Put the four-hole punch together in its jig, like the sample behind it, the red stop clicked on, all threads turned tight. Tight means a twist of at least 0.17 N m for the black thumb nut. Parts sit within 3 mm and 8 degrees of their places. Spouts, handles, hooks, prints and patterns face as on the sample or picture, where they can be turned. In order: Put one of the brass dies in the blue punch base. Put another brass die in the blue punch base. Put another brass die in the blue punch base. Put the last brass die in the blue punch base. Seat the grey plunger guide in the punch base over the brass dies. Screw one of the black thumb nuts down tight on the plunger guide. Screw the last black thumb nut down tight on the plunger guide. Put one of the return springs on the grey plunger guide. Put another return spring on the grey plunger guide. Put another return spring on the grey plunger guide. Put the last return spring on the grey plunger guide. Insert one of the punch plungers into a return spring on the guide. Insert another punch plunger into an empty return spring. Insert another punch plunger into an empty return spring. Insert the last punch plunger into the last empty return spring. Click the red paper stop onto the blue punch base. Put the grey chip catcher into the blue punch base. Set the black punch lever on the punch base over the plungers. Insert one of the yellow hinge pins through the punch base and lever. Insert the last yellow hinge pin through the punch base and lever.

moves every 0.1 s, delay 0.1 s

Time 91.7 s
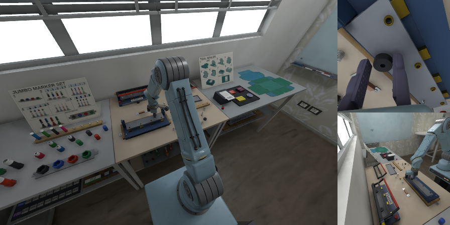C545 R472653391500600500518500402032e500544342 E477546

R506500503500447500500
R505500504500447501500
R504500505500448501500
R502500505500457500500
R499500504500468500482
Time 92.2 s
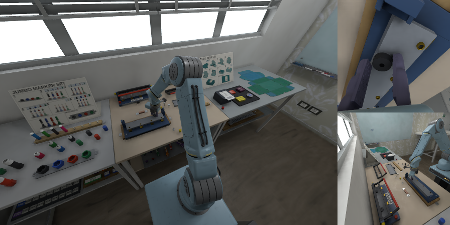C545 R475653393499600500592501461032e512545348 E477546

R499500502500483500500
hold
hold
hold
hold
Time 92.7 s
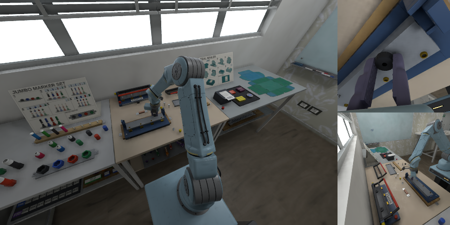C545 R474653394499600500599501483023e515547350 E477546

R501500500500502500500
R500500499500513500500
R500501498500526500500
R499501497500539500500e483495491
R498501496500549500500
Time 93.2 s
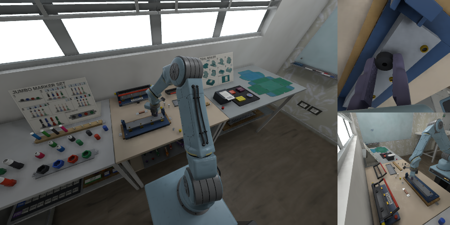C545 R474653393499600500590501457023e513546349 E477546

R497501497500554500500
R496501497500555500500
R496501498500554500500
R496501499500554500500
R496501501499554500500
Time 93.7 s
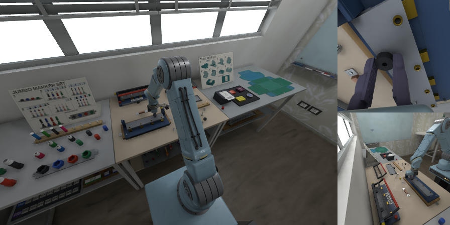C545 R471653392499600501500501400023e500544342 E477546

R496501502499554500500
R496501502499553500500
R497501503499554500500
R498501504499554500500
R498500504499554500500e477507493
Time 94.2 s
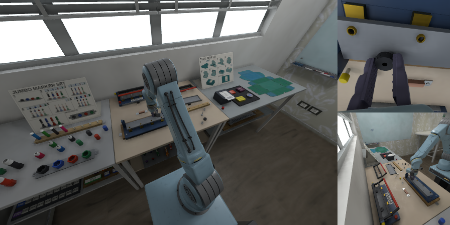C545 R469653393500600501420500440023e491545338 E477546

R499500505499554500500e476508493
R500500505500554500500
R501500505500554500500
R502500505500554500500
R503500504500553500500
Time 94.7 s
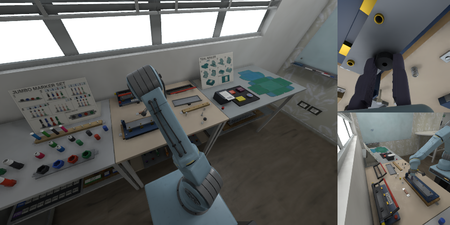C545 R469654396501600500412501548023e476551334 E477546

R504500504500553501500
R505500503500553501500
R505500502500553500500
R505500501500554500500
R505500500500554500500
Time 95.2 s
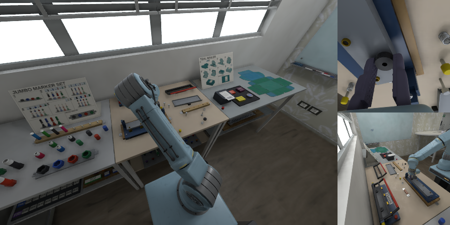C545 R471654397500600499494501600023e467557331 E477546

R505500499500555500500e477517491
R505501498500556500500
R504501497500555500500
R504501496500554500500
R503501496500546500500
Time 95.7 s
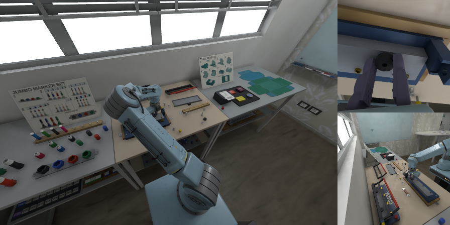C545 R474654396499600500576501565024e457564327 E477546

R501501497499534500500
R501501498499519500500
hold
hold
R500501499500508500500
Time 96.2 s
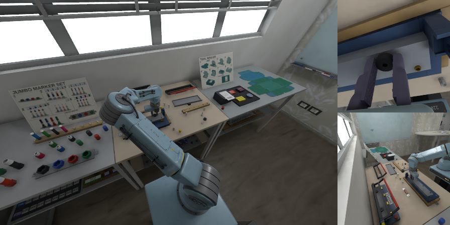C545 R474654395499600500595501530023e452569325 E477546

R500501498500514500500
R500501498500510500500
hold
hold
R500500500
R500500500500502500510
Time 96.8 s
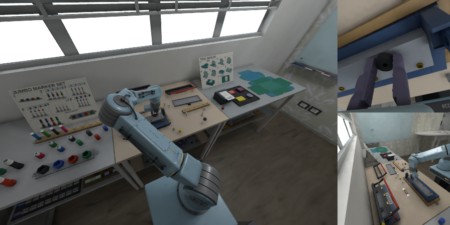C545 R474654395499600500598501518023e451571324 E477546

R500500500500502500508
hold
hold
R499498500
R500490500
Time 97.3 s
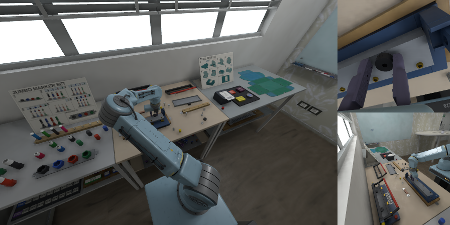C545 R474654395499600500599501516031e451571324 E477546

R502482500500498500507
R508482500500490500500
R514487500499480500500
R521493499499471500500
R525498499500464500500
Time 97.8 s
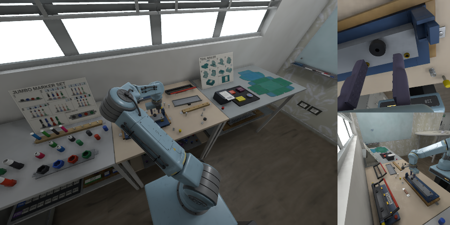C545 R479647395499600499593501537038e455564324 E477546

R527500499500462500500
R527500499500461499500
R527501499500462500500
R527501499500461500500
R527500499500461499500
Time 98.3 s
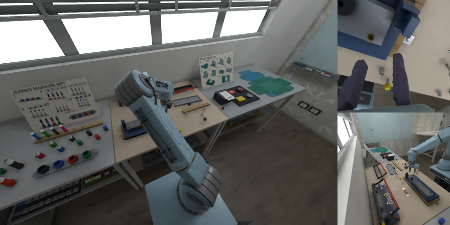C545 R495647394500600499537501593038e474550331 E477546

R526500498500462499500
R526501499499462500500
R527501499499462500500
R527501499500462500500e528491507
R527500498500462500500
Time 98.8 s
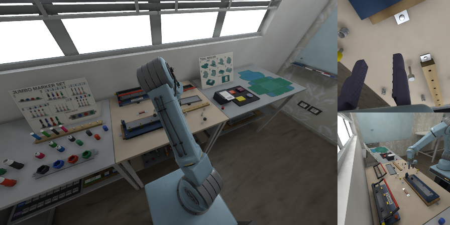C545 R508647394500600499472501596038e488544335 E477546

R527501498500461499500
R527500499500461500500
R526500499499462500500
R527501499500462499500
R526501498500462500500
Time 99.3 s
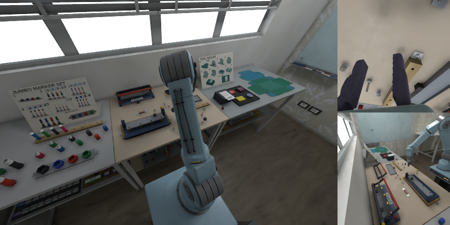C545 R523647393501600500414501551038e504539338 E477546

R526500498500462500500
R527501499500461500500
R526501499500462500500
R527500499500462500500
R527500498500461499500
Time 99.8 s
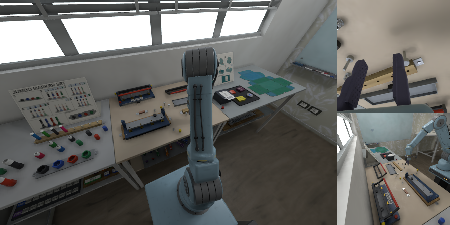C545 R538647393500600500402500480038e521537339 E477546

R527501498500461499500
R526501498499462500500
R526501499499462500500
R526501499500461500500
R527501499500461500500
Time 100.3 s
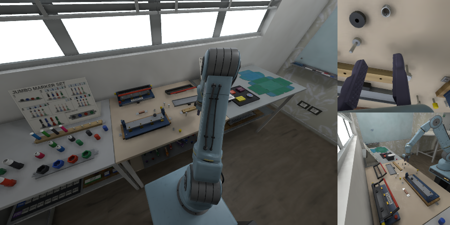C545 R552648392501600500441500419038e537537339 E477546

R527501498500462500500
R525504498500464501500
R523508499500467500500e522506501
R518516500500475500500
R509523500500485500500
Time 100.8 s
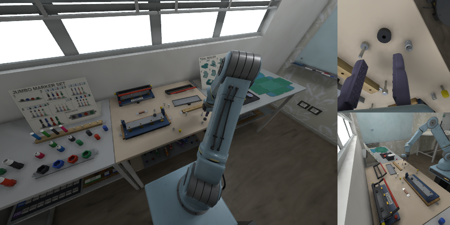C545 R566651391500600500505500400038e552539338 E477546

R505522499500493500500
R501516499
R500508500
hold
hold
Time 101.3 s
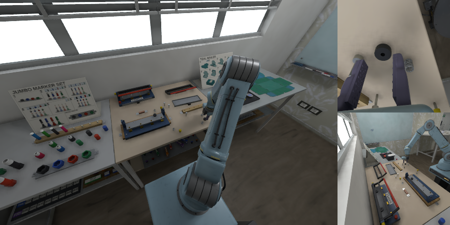C545 R568659391500600500515500401038e556544342 E477546

hold
R500506501
R500512502
R499513502
R499511501500500500476
R500506500
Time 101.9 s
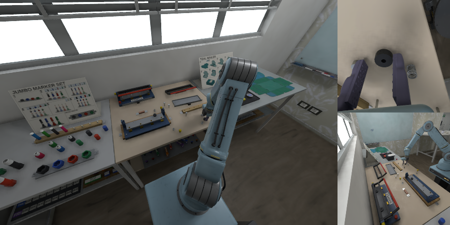C545 R568663392500600500515500401038e557546345 E477546

hold
hold
hold
hold
R500498500
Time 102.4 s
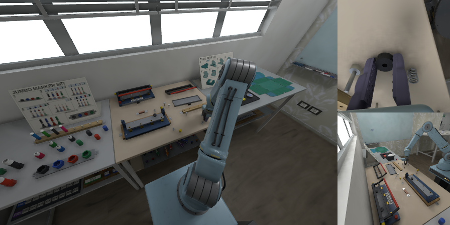C545 R568665392500600500515500401023e557547346 E477546

R500489500
R499479500
R493469499500497500500
R485465499500493500500
R468472498500487500500
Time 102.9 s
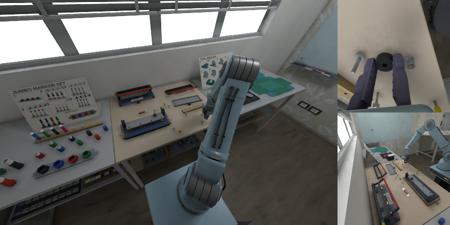C545 R566654392500600501518500402023e554540338 E477546

R452483496500480500500
R442491495499475500500
R438495495500473500500
R437498495500473500500
R437498495500474501500
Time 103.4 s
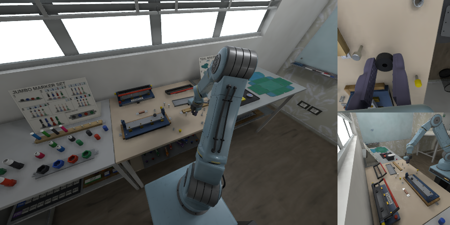C545 R541647389500600501553500415023e544535335 E477546

R438498495499474501500
R438498495499473500500
R438497495500473500500e473501504
R438497495500474501500
R438498495500474501500
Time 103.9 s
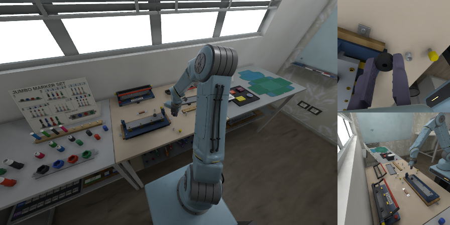C545 R506645386500600500588500453023e530535336 E477546

R437498495500473500500
R437498495500473500500
R438498495500474500500
R439497495500474500500
R438497494500473500500
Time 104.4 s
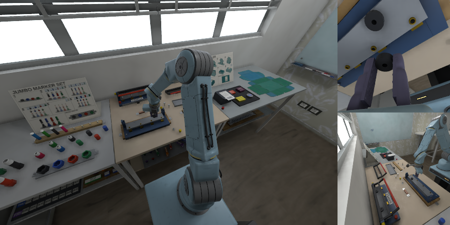C545 R472644383500600500600500502023e516539341 E477546

R441498495500475501500
R445500496500477501500
R459508497500482500500
R473516497500488500500
R486517499500494500500
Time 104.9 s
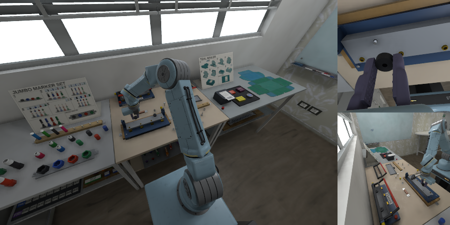C545 R442645381500600500589500545023e501548347 E477546

R496513500
R500507500
R501503500
hold
hold
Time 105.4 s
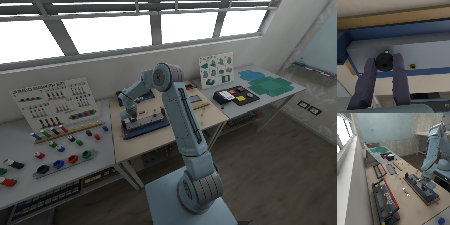C545 R438651380500600500587500550023e497553350 E477546

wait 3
R500501500
R500502501500500501500
R500503501
R500504500
R500504500
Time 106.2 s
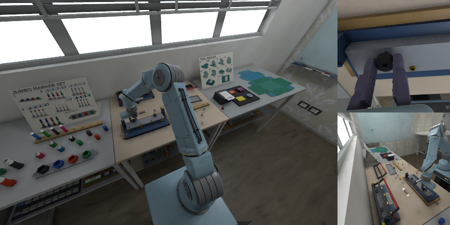C545 R438652381499600500587501550023e497553350 E477546

R500503500500502500500
R500501499500513500500
R501500498500526500500
R501500497500539500500
R500500496500549500500
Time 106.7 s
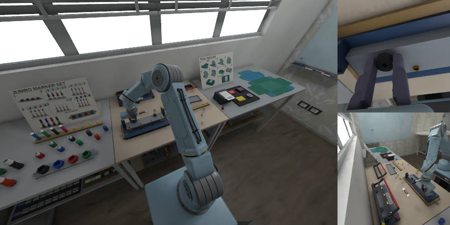C545 R438653380499600500595501531023e496553349 E477546

R499500495500554500500
R498500495500555500500
R497500496500555500500
R496499497500555500500e481495482
R495499498500554500500
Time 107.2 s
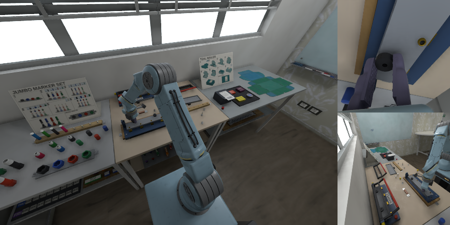C545 R438653377499600500578501437023e489549341 E477546

R495499498500555500500
R495499500500554500500
R494499501500554500500
R494499502500554500500
R495499503500554500500
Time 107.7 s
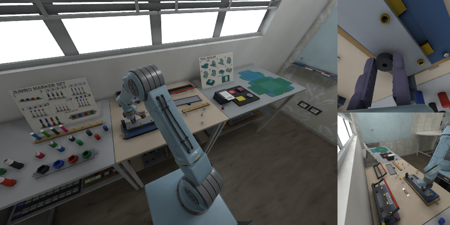C545 R436653376500600500485500401023e479548333 E477546

R495499504500555500500
R496499505500554500500
R497499505500554500500
R498499506500555500500
R499499506500554500500
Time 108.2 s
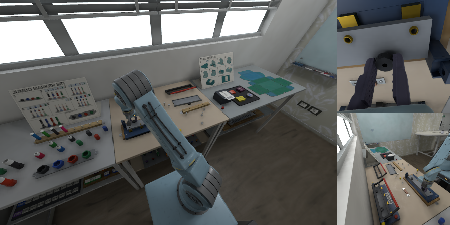C545 R433653378500600500404500473023e468551325 E477546

R500499506501554500500
R501499506500554500500
R502499505500554500500e482510487
R503498505501555500500
R504498504500555500500
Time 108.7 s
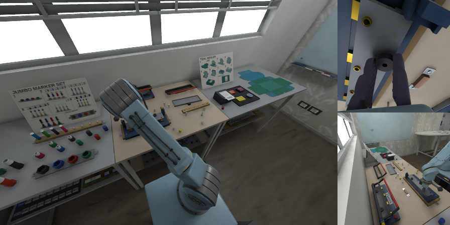C545 R434653380500600499421501562023e460555320 E477546

R505498503500554500500
R505498502501553500500
R505498501501554500500
R505498500501554500500
R504498498501554500500
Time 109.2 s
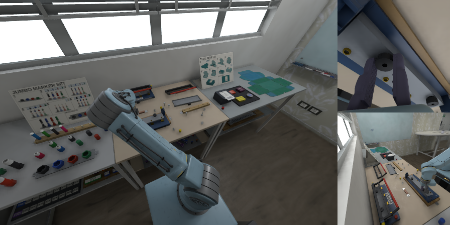C545 R436653382500600499514501599023e452561314 E477546

R504498498501552500500
R503498498501544500500
R502498498501533500500
R501498499501518500500
hold
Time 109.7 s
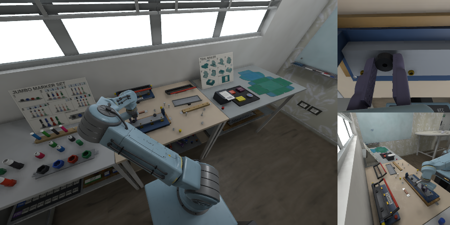C545 R438653380500600499587501550023e444569307 E477546

hold
R500499500500500500510
R500500501500498500509
R500500502500486500500
R501501503500473500500
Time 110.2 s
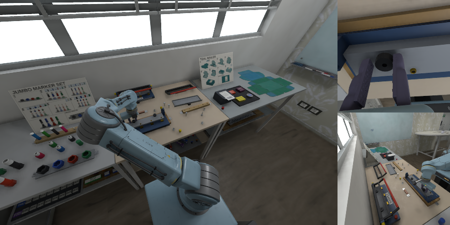C545 R438653381499600499587501549032e444569307 E477546

R499501505500460500500
R496500504500450500500e513488512
R494500503500446500500
R494500501500445499500
R494499501500444500500
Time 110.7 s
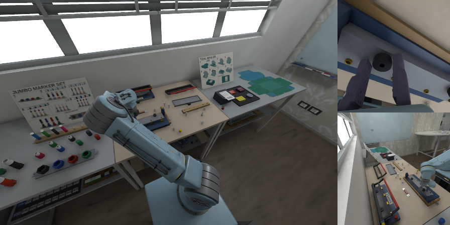C545 R437653382500600499528501596032e451563313 E477546

R493500499500445500500
R494500497500445500500
R494500496500446499500
R496500495500445499500
R496500494499445500500
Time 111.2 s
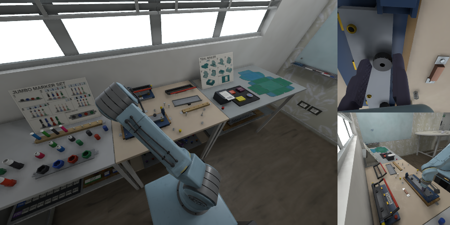C545 R433653382500600500430500571032e459556320 E477546

R498500494499446500500
R499500494500446500500
R501500493500446500500
R502499493500445500500
R503500494500445500500
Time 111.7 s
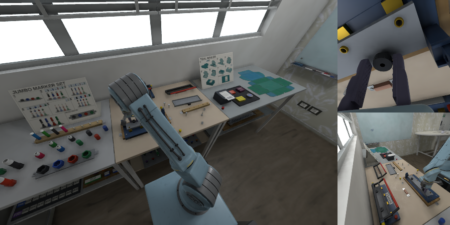C545 R433653378500600500403500474032e468551326 E477546

R504500495500445500500
R506500496500446500500
R507500497500446499500e515496509
R506500499500446500500e515497510
R506500500500445500500
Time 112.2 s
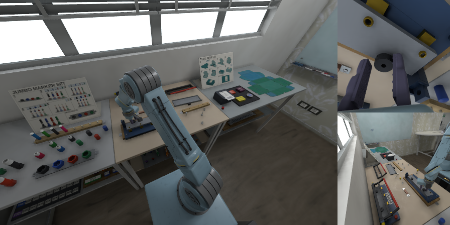C545 R435653376501600501485501401032e479548333 E477546

R507500501500445500500
R506500502500446500500
R506500504500445500500
R505500505499448500500
R502500505499456500500
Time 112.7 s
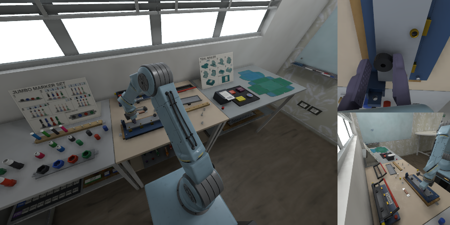C545 R438653377500600501572501431032e488548340 E477546

R500500504500467500482
R499500502500482500500
hold
hold
hold
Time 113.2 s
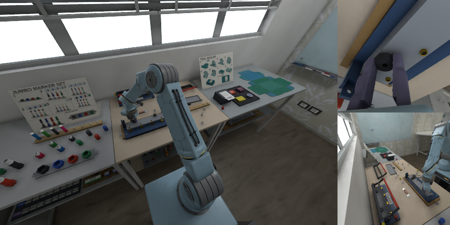C545 R439653378500600500597500475023e492550344 E477546

hold
R501500500500503500500
R500500499500513500500
R499500498500526500500
R498500497500540500500
